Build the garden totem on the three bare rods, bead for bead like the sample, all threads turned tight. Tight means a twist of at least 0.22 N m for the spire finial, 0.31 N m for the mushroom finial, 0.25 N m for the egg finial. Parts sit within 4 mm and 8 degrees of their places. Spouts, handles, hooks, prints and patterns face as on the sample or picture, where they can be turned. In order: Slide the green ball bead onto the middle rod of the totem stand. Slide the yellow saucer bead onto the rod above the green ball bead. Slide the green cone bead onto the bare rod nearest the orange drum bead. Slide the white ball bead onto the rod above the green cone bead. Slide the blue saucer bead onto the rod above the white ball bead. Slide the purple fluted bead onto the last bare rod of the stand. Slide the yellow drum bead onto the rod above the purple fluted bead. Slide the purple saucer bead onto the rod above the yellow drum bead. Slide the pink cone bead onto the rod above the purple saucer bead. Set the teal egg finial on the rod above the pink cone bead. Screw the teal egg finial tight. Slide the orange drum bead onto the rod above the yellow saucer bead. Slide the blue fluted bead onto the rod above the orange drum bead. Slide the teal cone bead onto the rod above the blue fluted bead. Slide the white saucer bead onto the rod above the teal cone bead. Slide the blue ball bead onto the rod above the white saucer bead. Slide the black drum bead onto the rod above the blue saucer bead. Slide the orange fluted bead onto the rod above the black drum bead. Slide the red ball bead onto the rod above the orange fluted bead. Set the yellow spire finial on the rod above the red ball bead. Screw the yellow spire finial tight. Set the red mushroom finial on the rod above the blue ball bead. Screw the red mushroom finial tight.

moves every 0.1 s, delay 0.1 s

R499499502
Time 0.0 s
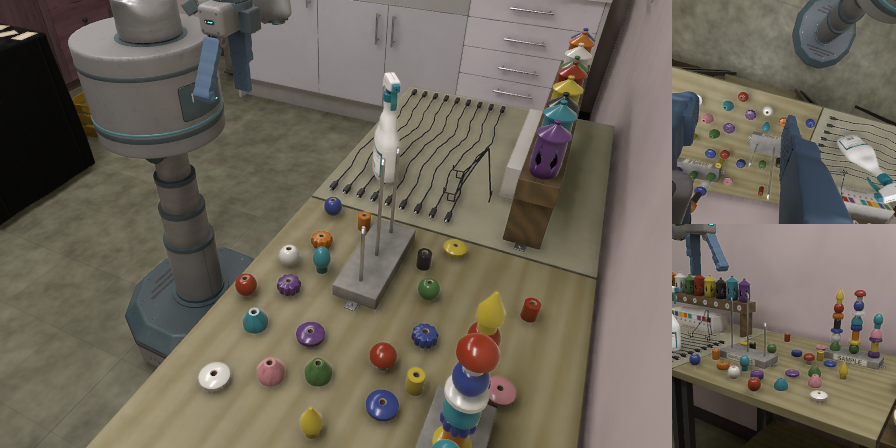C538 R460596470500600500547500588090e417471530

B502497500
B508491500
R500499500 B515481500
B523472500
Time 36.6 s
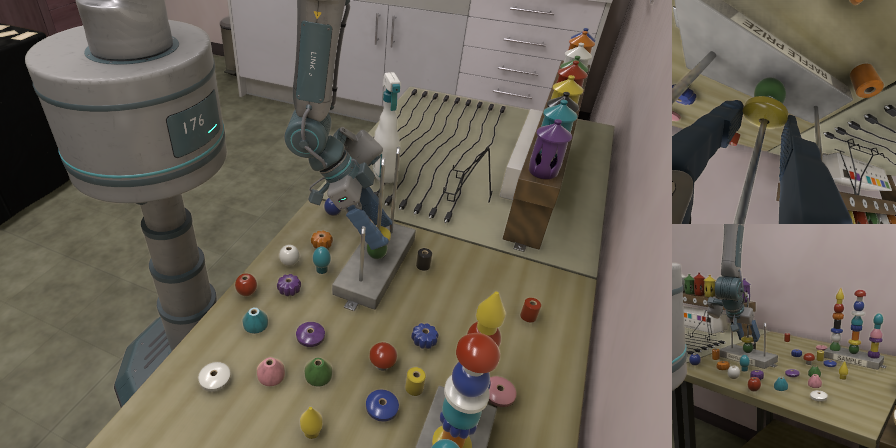C538 R528662452557582495517494598050e491514455

hold
hold
hold
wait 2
R493493502
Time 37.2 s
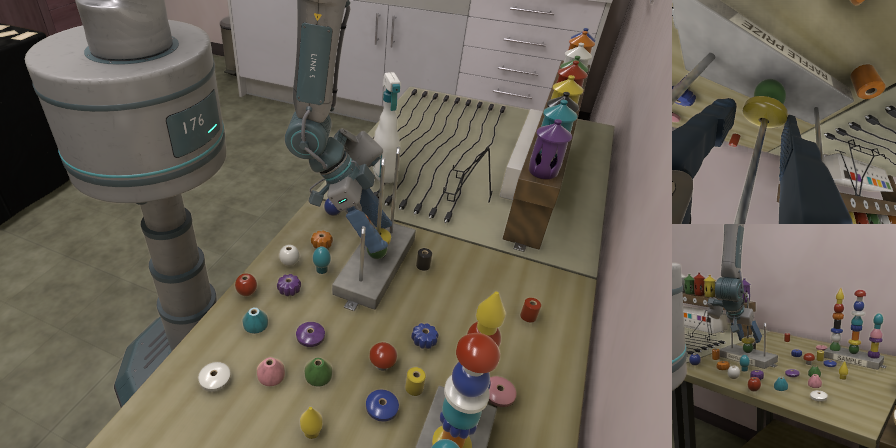C538 R528662452557582495517494598058e491515454

R486487504
R475480501
R467476495501502501500
R464479482502505502500
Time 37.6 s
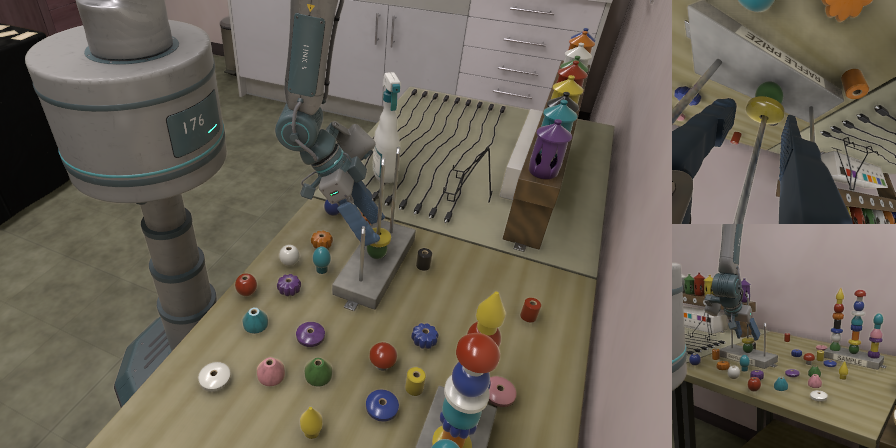C538 R522658452557582495517494598058e489510453

R465487469502507503500
R471497458502508502500
R477504452501508501500
R480508450500508500500
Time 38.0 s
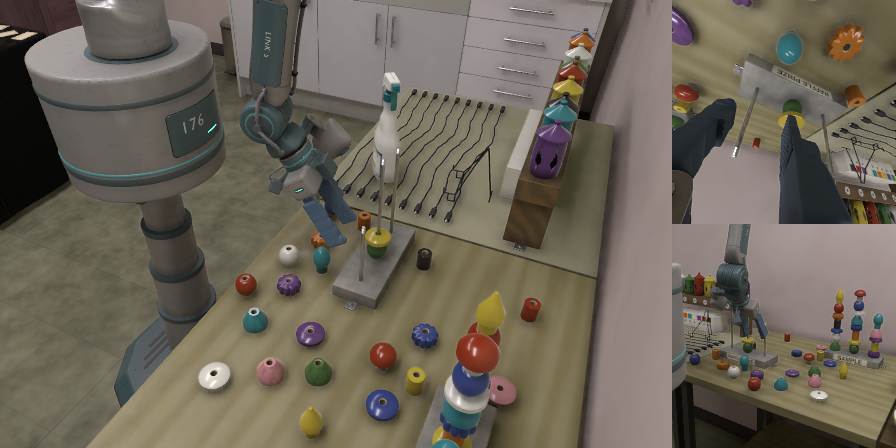C538 R508652440554584492526492596058e478504441

R482508450500508500500
R482508451499507500500
R482508450498506500500
R482509450498505500500
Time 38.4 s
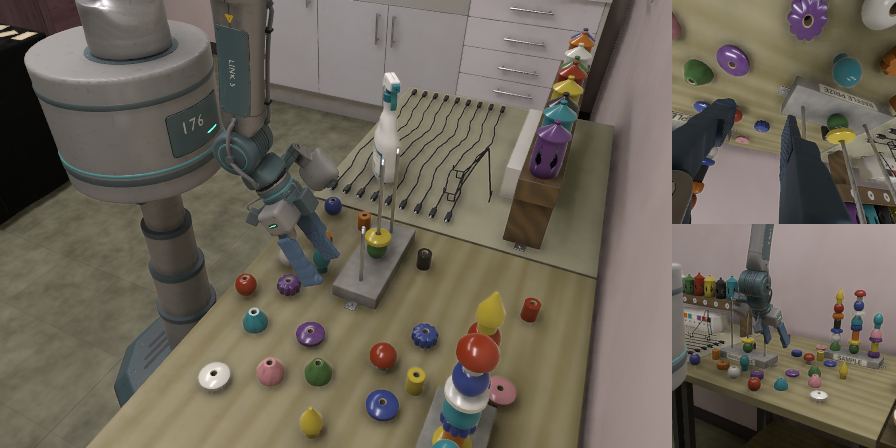C538 R500656418553584486537492593058e465507426

R484509451497505500500
R487511454497505499500
R491514460497504499500
R497514471497502500500
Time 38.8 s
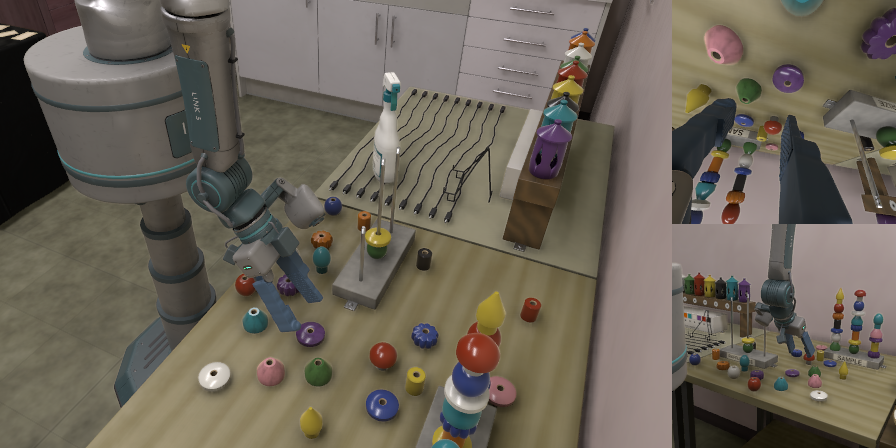C538 R493661396553583480543494590058e454513415

R502512484
R503506495
hold
R499498501
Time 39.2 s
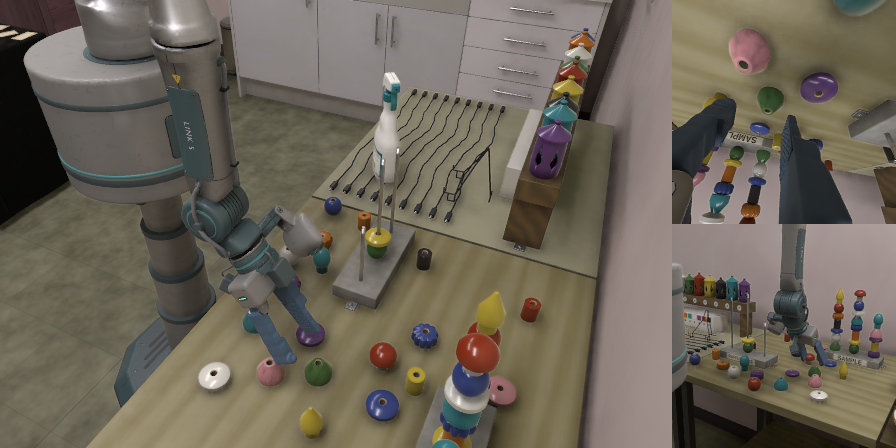C538 R492666387552582478545496589058e452519412

hold
R501500500
R504506499
R507513496
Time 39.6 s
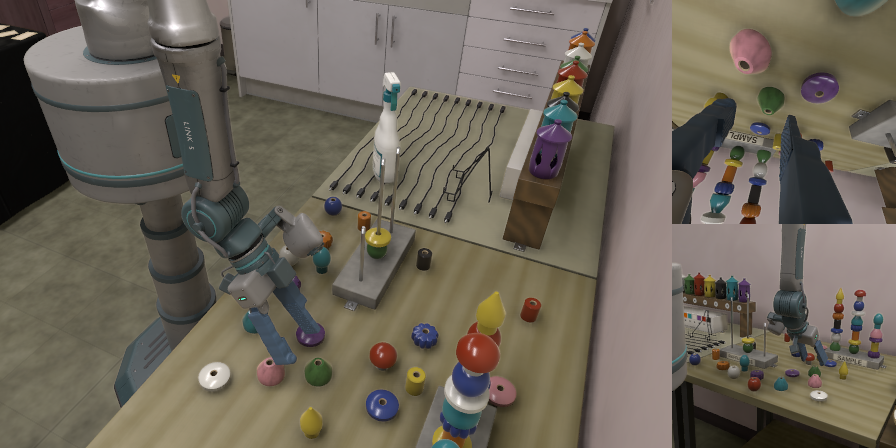C538 R492666387552582477545496589058e452519412

R512522494
R516526492
R513523493
R508515494
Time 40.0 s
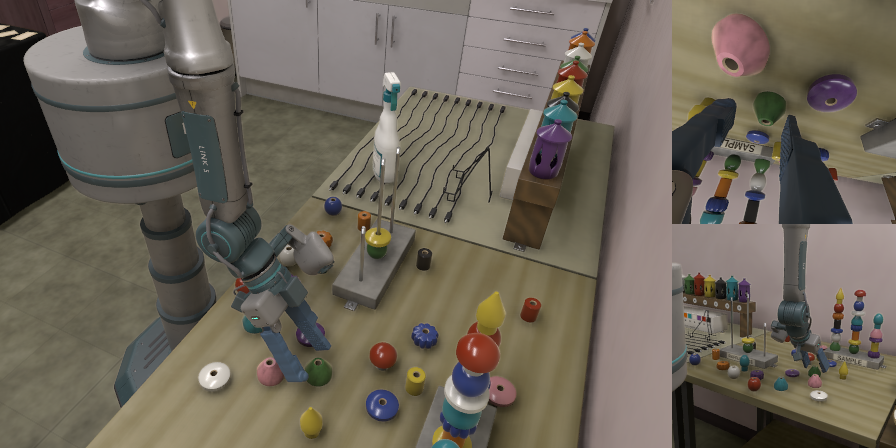C538 R498675384552582477545496589058e455529412

R504507497
R501501500
hold
R499498501499500499460
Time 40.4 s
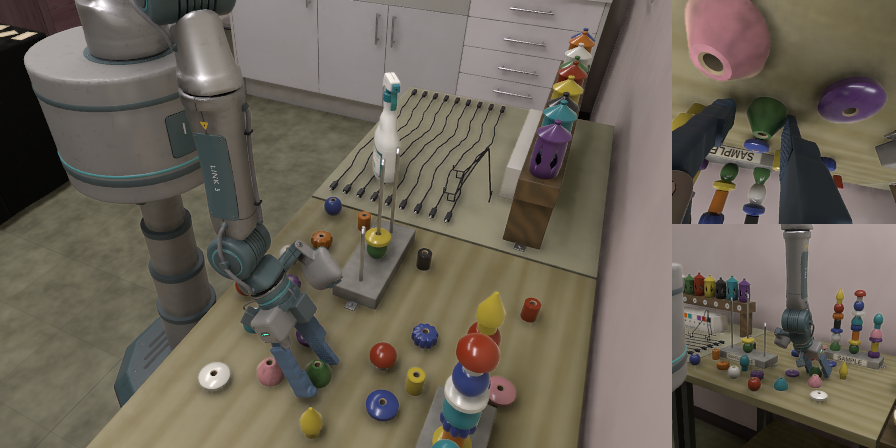C538 R500680382552582477545496589058e456534412

R500498501499500500460
R499499501500500500460
R500498501
R499499501500500500460
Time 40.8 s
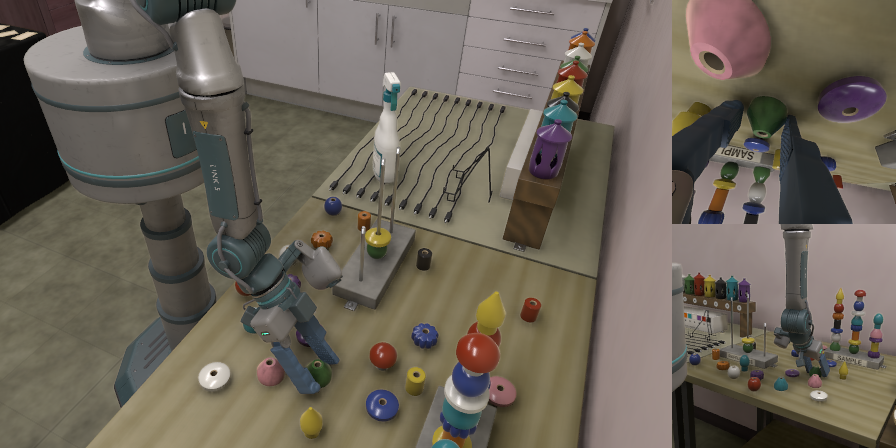C538 R500680382553582477545497589045e456534412

R500499501500500500490
R500499502500500500490
R500499502500500500490
hold
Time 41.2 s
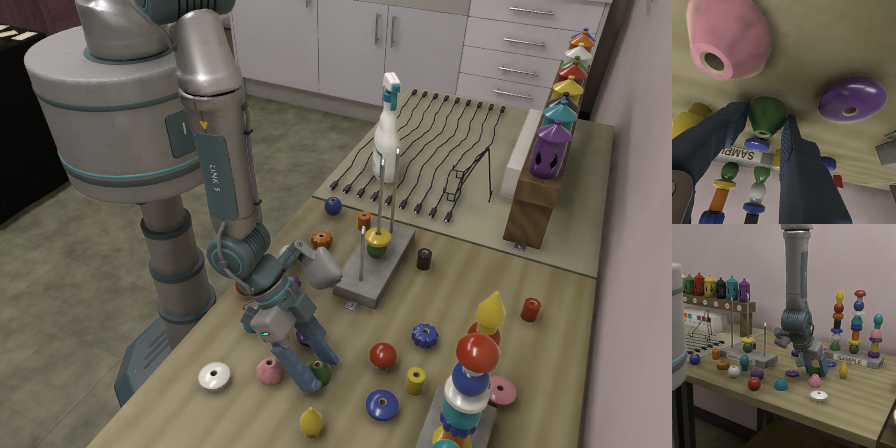C538 R500680382553582477545497589044e456534412

R499499501
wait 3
R500491501
R500480502
R500466502500501500500
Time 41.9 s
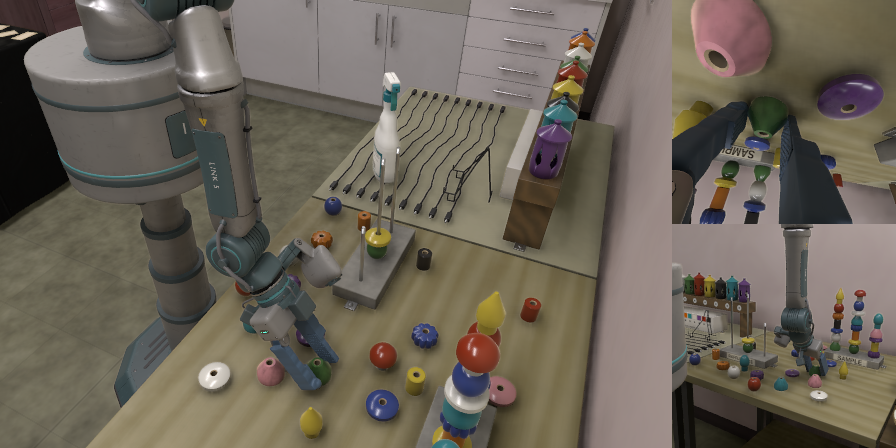C538 R500678382553582477545497589044e456533412

R500456505499503500500
R502451511499504501500
R504450517500504501500
R506452525500503501500
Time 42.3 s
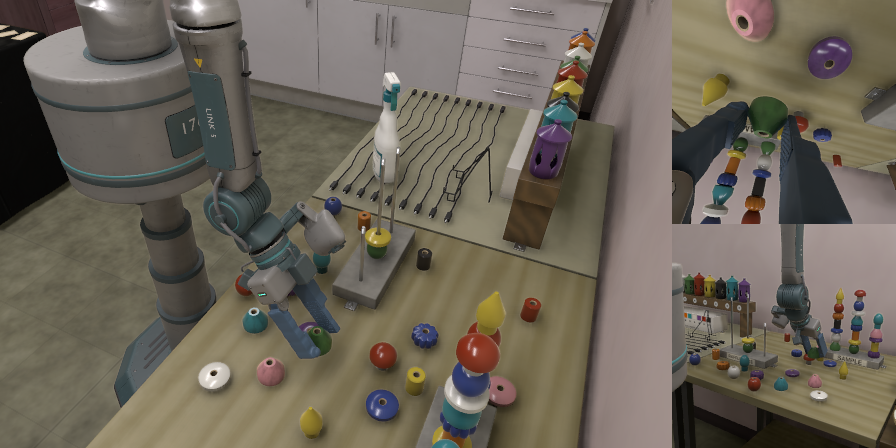C538 R500659385551582474549498587044e457516416

R507456532500502501500
R508462538501501502500
R509466542501501502500
R510469544501500502500
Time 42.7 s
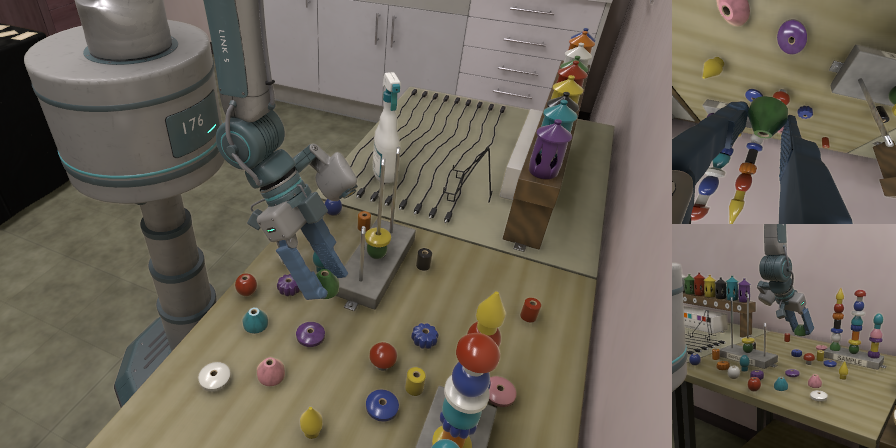C538 R504642399548583473552498585044e460496428

R510470545501500502500
R510471545500500502500
R510471546
R511471546500499501500
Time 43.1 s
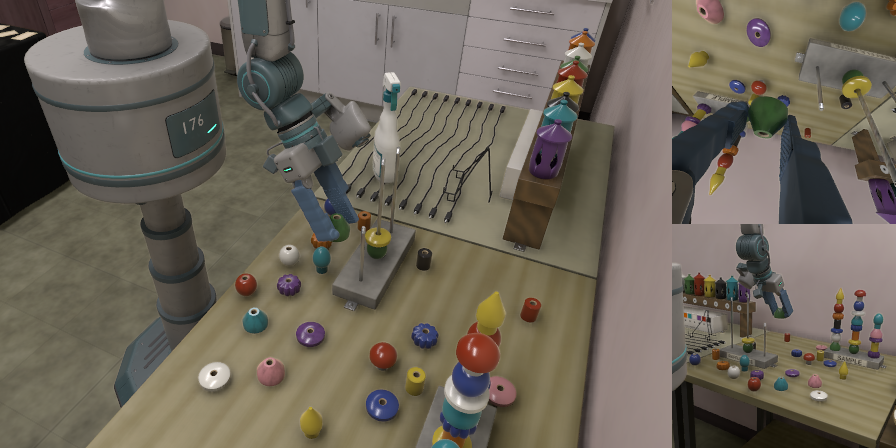C538 R509629419545585473553499585044e465483445

R511471545500498500500
R513472545499497499500
R515474545499497498500
R519477545500497498500
